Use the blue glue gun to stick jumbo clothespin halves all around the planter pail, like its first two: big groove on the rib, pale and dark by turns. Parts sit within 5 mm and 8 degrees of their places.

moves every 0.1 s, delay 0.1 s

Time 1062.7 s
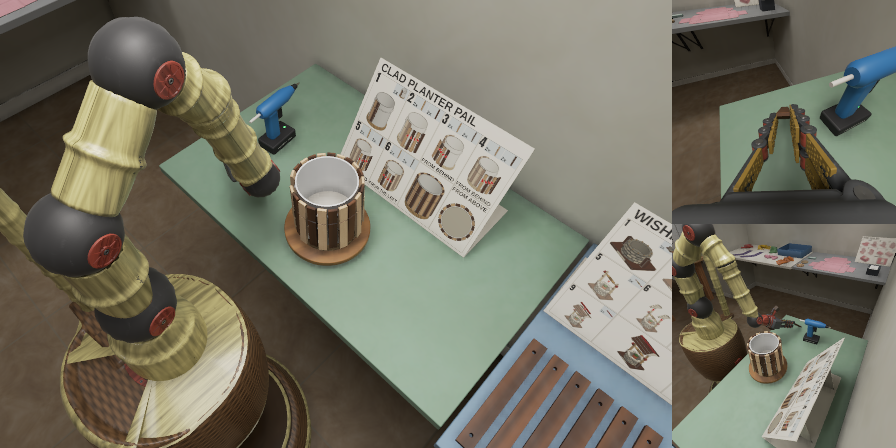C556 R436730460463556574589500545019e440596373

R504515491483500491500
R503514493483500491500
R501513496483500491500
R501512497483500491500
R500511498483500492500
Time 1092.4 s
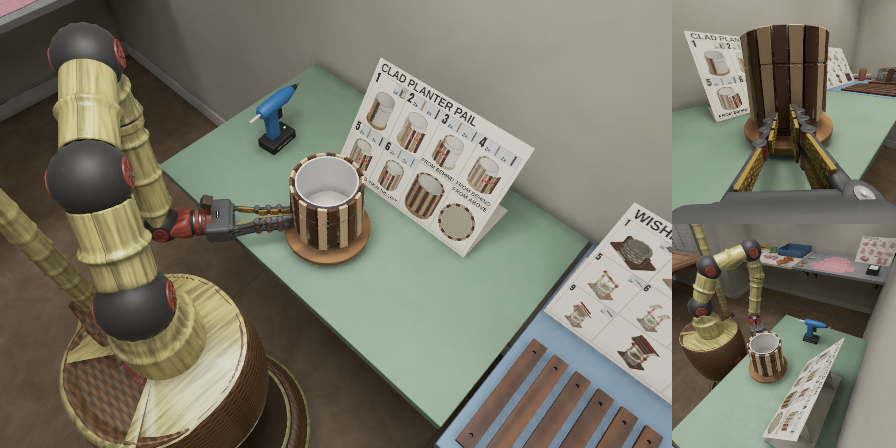C556 R470734413599504511511500401019e398628418

R500499499
R499499499
R496499498
R489498497
R481497496
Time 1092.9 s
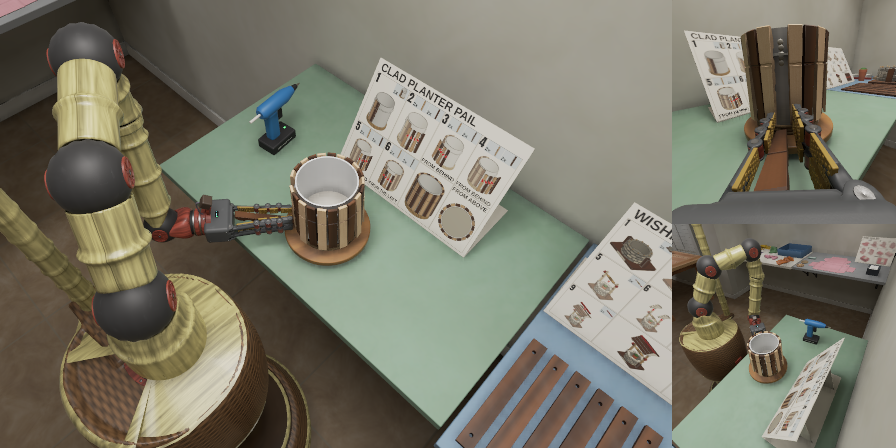C556 R469734413599504511511500401028e398628418

R476497497
R478498497
R485499497
R494499498
hold
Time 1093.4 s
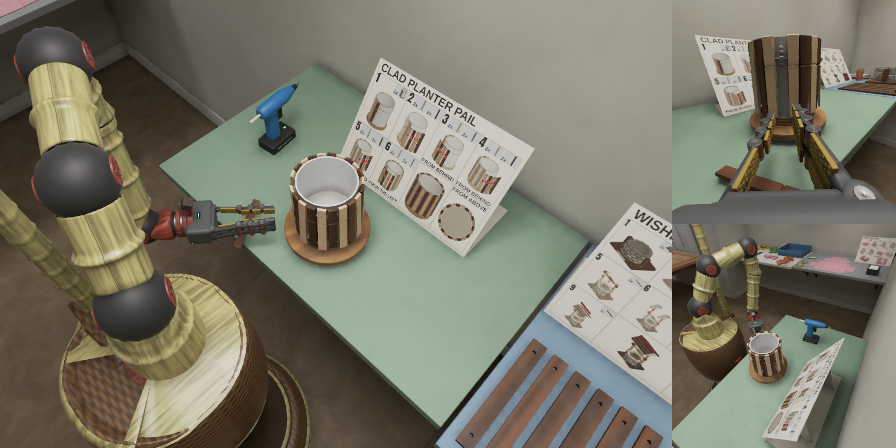C556 R460734412599504511511500401028e386627414

hold
hold
R497494498
R494490498500500501512
R490485498500501507500
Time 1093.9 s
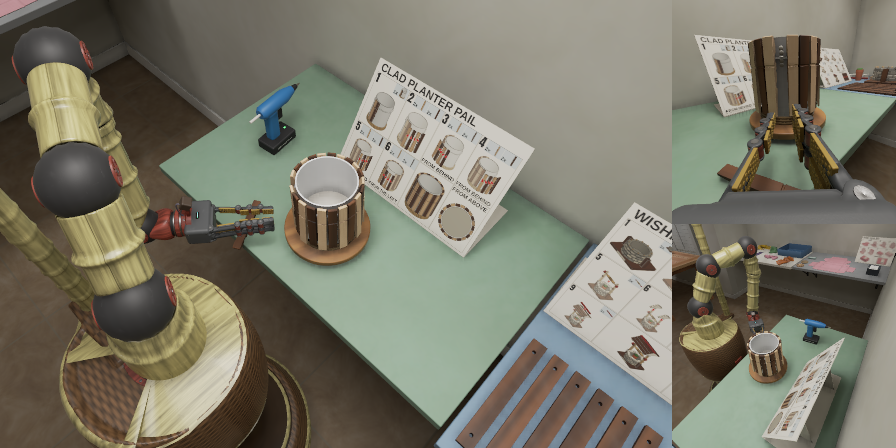C556 R459733411599504511511500401028e386627414

R486484498499501514500
R484488499497502525500
R484494499496502534500
R483498501496503541500
R481501500496504547500
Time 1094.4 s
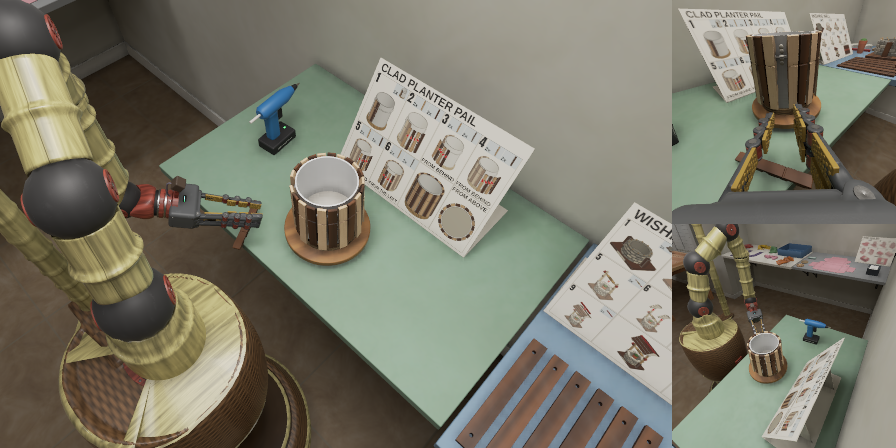C556 R451728411593537508509500400035e394599390

R480500501497503546500
R482498502498502539500
R484498502498502534500
R486499502498502529500
R489499502499502524500e510497483
